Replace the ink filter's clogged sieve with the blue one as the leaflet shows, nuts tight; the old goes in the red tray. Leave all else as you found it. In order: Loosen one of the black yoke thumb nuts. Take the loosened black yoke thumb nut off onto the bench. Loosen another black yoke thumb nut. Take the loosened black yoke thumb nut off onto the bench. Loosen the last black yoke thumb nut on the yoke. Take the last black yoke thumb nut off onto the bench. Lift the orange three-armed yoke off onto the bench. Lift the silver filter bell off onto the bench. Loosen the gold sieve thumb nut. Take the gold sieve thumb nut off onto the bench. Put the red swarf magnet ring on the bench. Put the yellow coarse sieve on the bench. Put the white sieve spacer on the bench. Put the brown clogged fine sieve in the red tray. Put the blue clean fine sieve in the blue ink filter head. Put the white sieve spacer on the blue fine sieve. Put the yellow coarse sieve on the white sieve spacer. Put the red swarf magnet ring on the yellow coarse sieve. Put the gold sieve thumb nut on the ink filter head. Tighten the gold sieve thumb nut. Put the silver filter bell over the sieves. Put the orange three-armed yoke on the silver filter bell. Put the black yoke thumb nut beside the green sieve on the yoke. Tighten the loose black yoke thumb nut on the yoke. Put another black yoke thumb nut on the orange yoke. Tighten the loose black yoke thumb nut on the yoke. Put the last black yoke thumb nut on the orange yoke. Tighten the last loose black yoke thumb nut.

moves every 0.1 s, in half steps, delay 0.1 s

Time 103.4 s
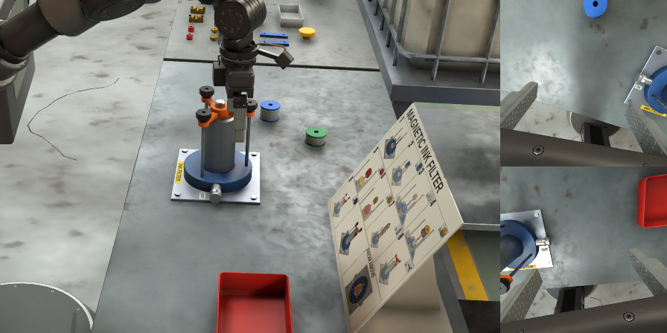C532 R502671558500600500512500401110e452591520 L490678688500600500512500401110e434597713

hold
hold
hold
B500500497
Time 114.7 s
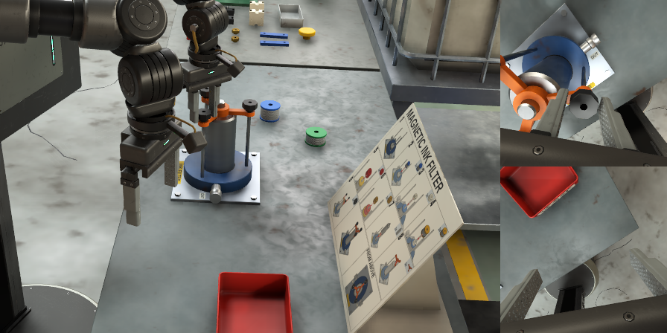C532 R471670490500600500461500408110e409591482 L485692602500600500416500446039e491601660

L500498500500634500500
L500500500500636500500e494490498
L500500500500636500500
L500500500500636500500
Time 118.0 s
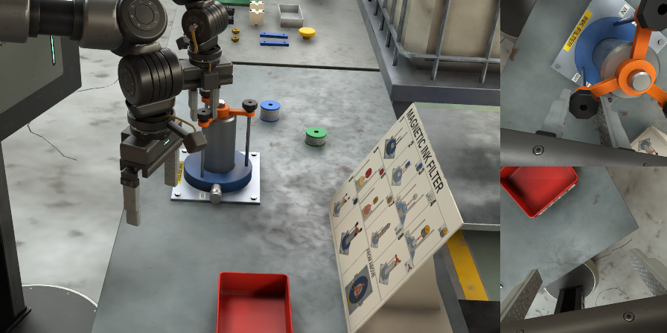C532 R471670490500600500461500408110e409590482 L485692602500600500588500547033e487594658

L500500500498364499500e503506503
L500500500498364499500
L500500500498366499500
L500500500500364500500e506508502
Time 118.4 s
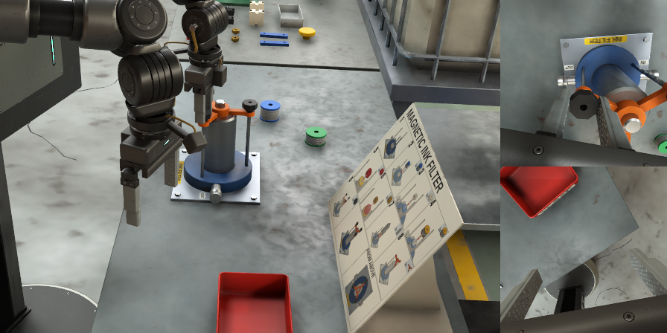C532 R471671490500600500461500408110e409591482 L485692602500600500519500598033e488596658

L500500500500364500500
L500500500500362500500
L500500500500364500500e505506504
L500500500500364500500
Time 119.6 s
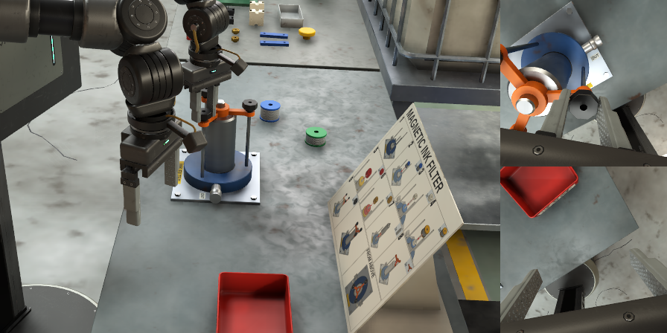C532 R471670490500600500461500408110e409590482 L485692602499600500433499426033e491600660

hold
hold
L500500500500500500510
L500500500500500500507
hold
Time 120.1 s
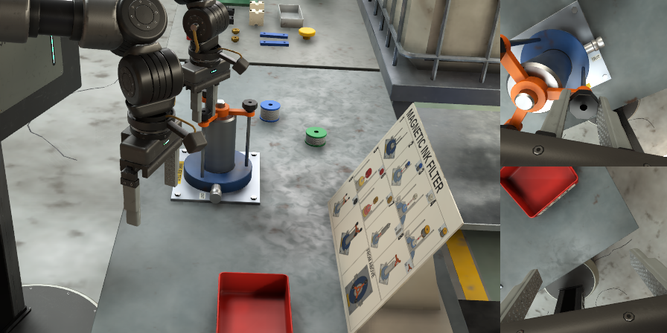C532 R471671490500600500461500408110e409590482 L485692602499600500436499423034e491601660

hold
L499498502501528498500
L499498502501576498500
L500500500500616500500e494492498
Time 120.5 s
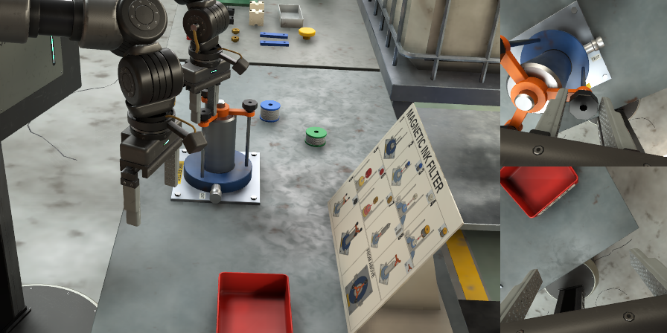C532 R471671490500600500461500408110e409590482 L485692602500600500432500427040e491601660

L500500500500632500500
L500500500500634500500
L500498500500636500500e494490498
L500500500500636500500
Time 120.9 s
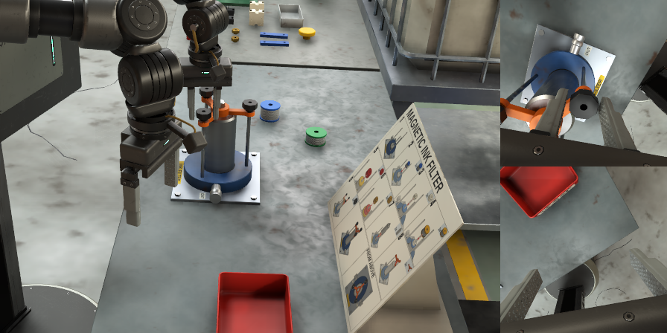C532 R471671490500600500461500408110e409591482 L485691602500600500400500498040e490599659

L500500500500636500500
L499500502500636500500e494490495
L500500500500636500500
L500498500500636500500
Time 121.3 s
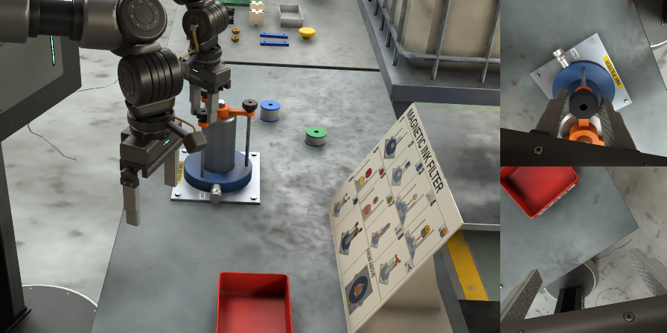C532 R471670490500600500461500408110e409591482 L485692602500600500436500577040e489598659

L500500500500636500500e494490498
L500500500500636500500
L500500500500636500500
L500500500500634500500e493490499
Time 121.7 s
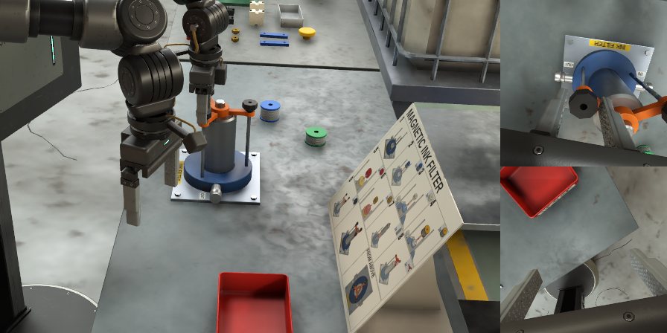C532 R471670490500600500461500408110e409590482 L485692602500600500522500598040e488596658

L500500500500636500500
L500500500500636500500
L500498500500636500500e494490500
L500500500500634500500
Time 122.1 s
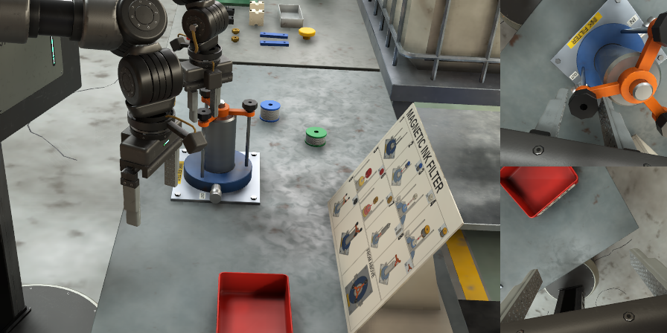C532 R471671490500600500461500408110e409591482 L485692602500600500590500544040e487594658

L500500500500634500500e493488499
L500500500500636500500
L500498500500636500500
L499500502500608500460e496492499
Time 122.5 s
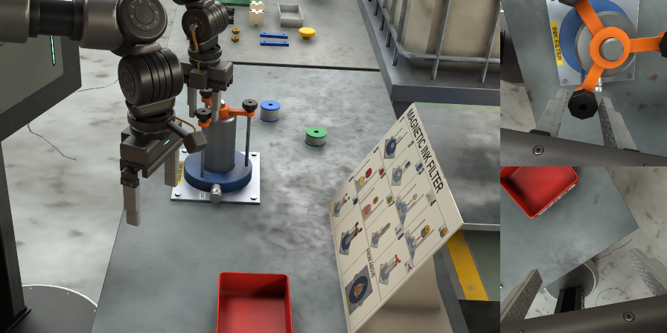C532 R471671490500600500461500408110e409591482 L485692602500600500591500458040e485592657

L499500502500560500500
hold
hold
L500500500500472500500
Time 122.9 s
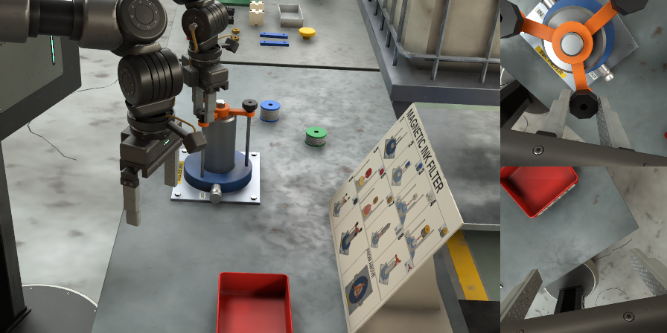C532 R471671490500600500461500408110e409590482 L485692602500600500559500420032e485591657

L500500500500424500500
L500500500500384500500e505506504
L500500500499368502500
L500500500500366500500
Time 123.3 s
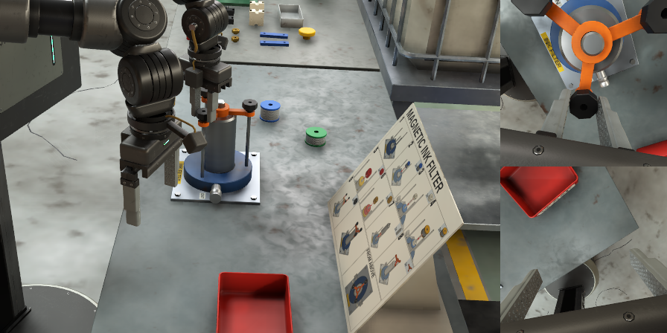C532 R471671490500600500461500408110e409590482 L485691602500600500587500450032e486592657

L500500500500366500500e505506504
L500500500500364500500
L500500500500362500500
L500500500500364500500e506508505
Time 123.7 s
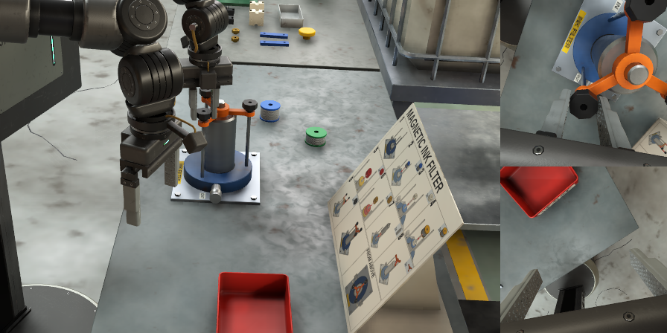C532 R471671490500600500461500408110e409591482 L485691602500600500593500536032e486594658

L500500500498364499500
L500500500500364500500
L500500500500364500500e506506502
L500500500500364500500
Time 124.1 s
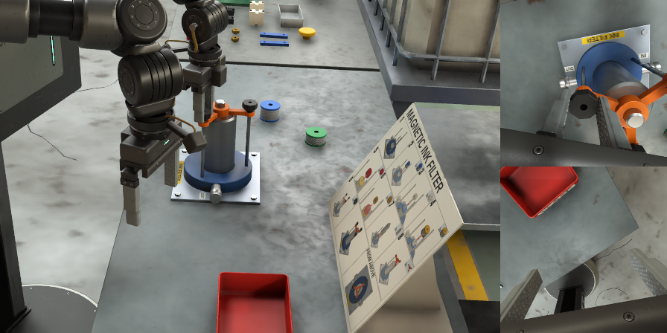C532 R471670490500600500461500408110e409591482 L485691602500600500530500595032e488596658

L500500500500364500500
L500500500500364500500e505508504
L500500500500364500500
L500500500500364500500
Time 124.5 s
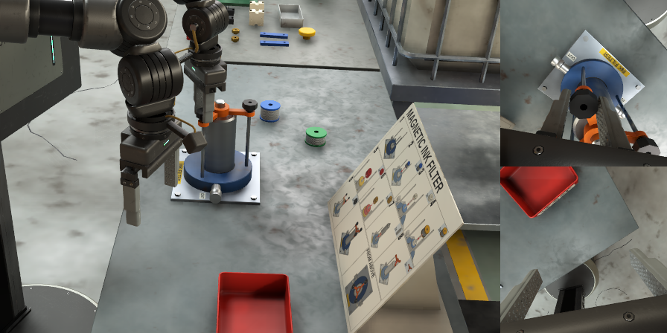C532 R471671490500600500461500408110e409591482 L485691602500600500444500583032e489597659

L500500500500364500500e506508502
L500500500500364500500
L500500500500364500500
L500500500500366500500e503508503
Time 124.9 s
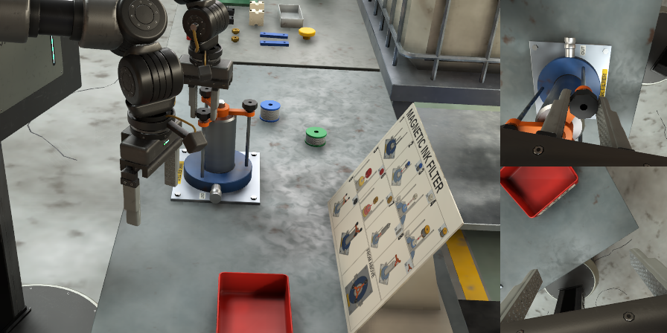C532 R471670490500600500461500408110e409590482 L485691602500600500400500507032e490599659

L500500500500364500500
L500500500500390500500
L500500500500438500500
hold
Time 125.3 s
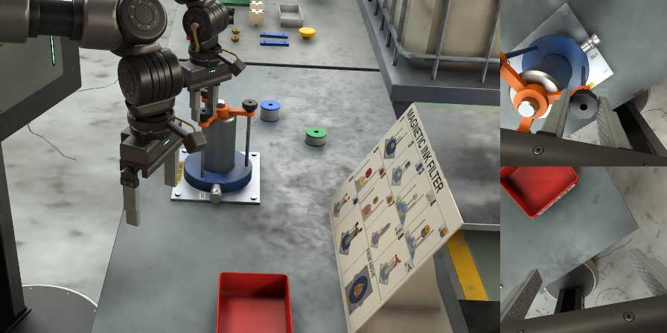C532 R471671490500600500461500408110e409591482 L485691602499600500429500430032e491601660

hold
hold
L500500500500500500510
L500500500500500500507
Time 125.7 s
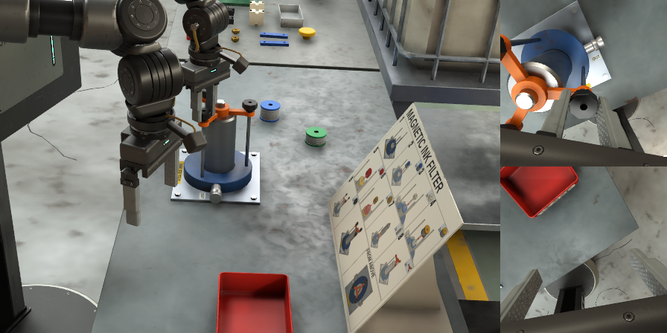C532 R471670490500600500461500408110e409591482 L485691602500600500436500424032e491601660

hold
hold
L499500502500528500500
L499500502500574500500e495490496
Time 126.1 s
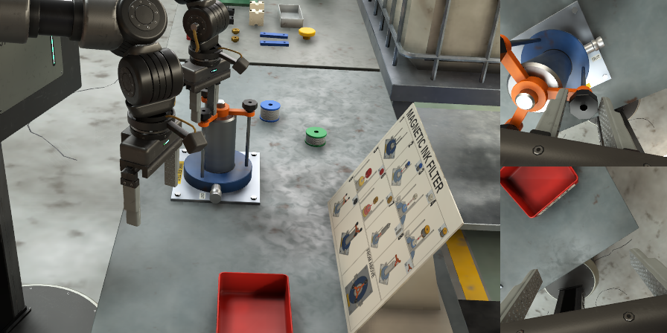C532 R471671490500600500461500408110e409591482 L485691602500600500435500424039e491601660

L500500500500616500500
L500498500501632498500
L500500500500636500500e493490496
L500500500500636500500
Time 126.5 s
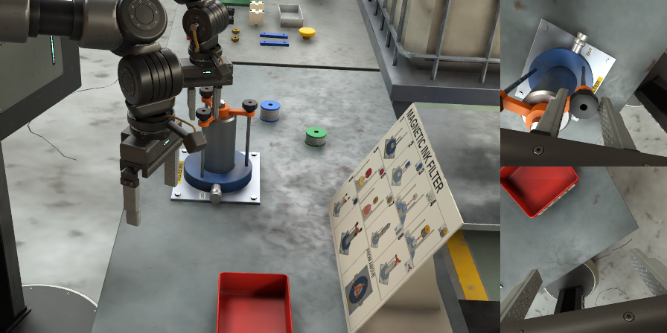C532 R471671490500600500461500408110e409590482 L485691602500600500401500487039e490600659

L500500500500638500500
L500498500500636500500e494490498
L500500500500634500500
L500500500500636500500
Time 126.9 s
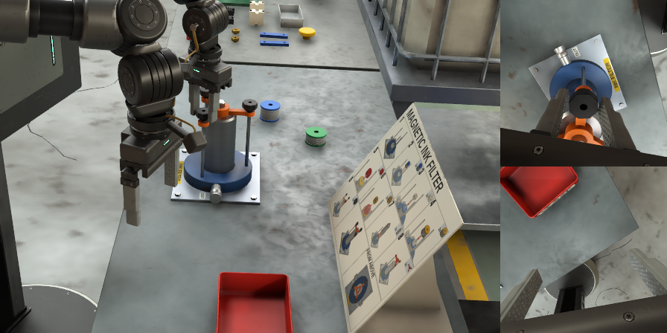C532 R471670490500600500461500408110e409591482 L485691602500600500428499570039e489598659

L500500500500636500500e494488498
L500498500500636500500
L500498500500636500500
L500500500500634500500e494492500
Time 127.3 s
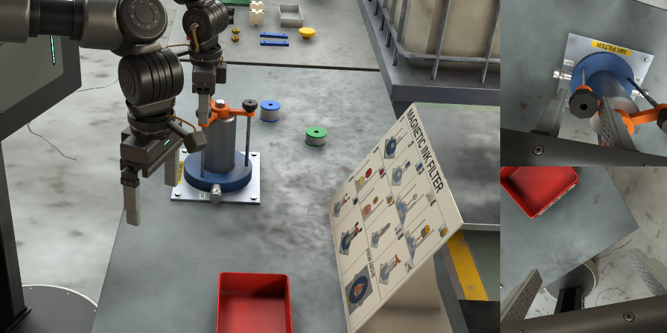C532 R471670490500600500461500408110e409590482 L485691602500600500510500600039e488596658

L500500500500636500500
L500500500500634500500
L500498500500636500500e494490500
L500500500500636500500
